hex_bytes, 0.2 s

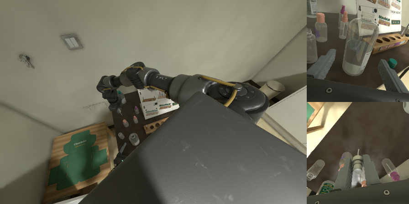R -276 710 424, 0 100 0, 20 0 98, 21. L -161 784 166, 29 22 93, 95 0 -30, 83. Base. Head -44 54. Camera 863, 0 81 58, 100 0 0

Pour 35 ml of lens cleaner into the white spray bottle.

800800800800800800E307FC7FD9118008008003FF800800800800800
